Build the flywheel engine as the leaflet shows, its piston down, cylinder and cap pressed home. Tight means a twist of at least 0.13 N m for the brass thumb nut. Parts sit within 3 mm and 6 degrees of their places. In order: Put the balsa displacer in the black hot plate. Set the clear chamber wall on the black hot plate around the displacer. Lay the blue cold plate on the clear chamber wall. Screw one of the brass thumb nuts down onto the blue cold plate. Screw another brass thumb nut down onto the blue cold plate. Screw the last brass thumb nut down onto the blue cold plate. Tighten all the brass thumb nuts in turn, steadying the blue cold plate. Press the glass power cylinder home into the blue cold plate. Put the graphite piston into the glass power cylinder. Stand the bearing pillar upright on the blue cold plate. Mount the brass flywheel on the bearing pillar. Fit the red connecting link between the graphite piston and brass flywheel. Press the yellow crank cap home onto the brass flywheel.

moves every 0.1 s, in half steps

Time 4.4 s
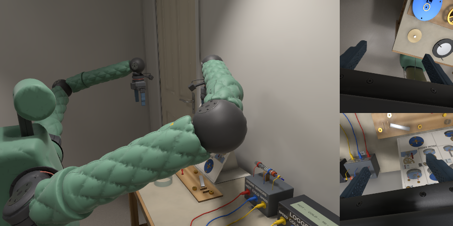C515 R540581507500600500460500592110e523546383 L453586621500600500540500408110e332562641

R498498496 L498496496
R498494496 L498494496
R499486498e505496511 L498488496e509486500
R499478498e505484511 L498478496e509476500
R498468496e505474511 L498466496e509466500
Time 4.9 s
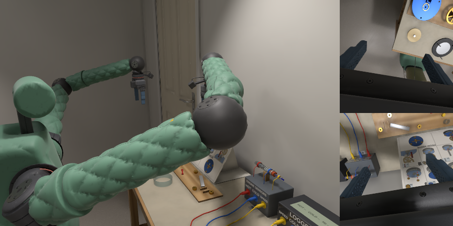C515 R540578507500600500460500592110e523543383 L453583621500600500540500408110e332560641

R498460496e505468511 L498460496e509460500
R498452496e503464512 L499452498e511454499
R498446496e504462514 L499444498e513452499
R498448496e504462514 L498446496e511452499
R499454498e503462512 L498454496e511454499
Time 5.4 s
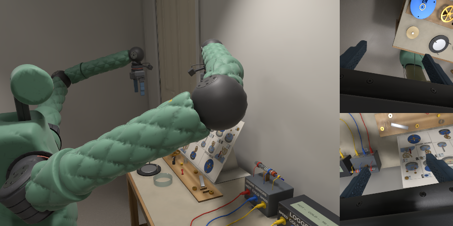C515 R540565506500600500460500592110e522532383 L453570621500600500540500408110e332548640

R499462498e505466511 L499460498e509458500
R498462496e505468511 L499460498e510458502
R498456496e505466511 L498456496e511456499
R498456496e505466511 L498456496e511456499
R498460496e505466511 L498458496e509458500
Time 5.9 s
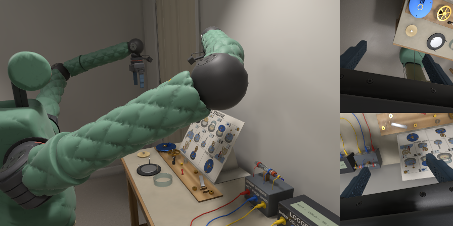C515 R540554507500600500460500592110e522521383 L453559621500600500540500408110e332537640

R498462496e505468511 L498460496e510458502
R498456496e506466513 L498456496e511456499
R498458496e506466513 L498456496e511456499
R498456496e504464514 L498456496e511456499
R498458496e504466514 L498458496e511456499
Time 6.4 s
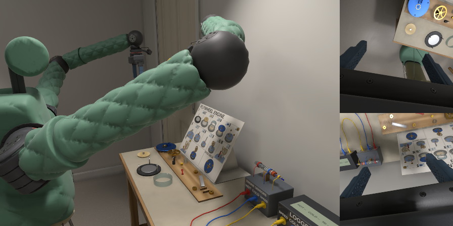C515 R540543507500600500460500592110e522511383 L453549621500600500540500408110e332527640

R498458496e506466513 L498458496e511458499
R498462496e506468513 L498460496e512458501
R499460498e506466513 L499458498e512456501
R498456496e504464514 L498456496e511454499
R498454496e504464514 L498454496e511454499
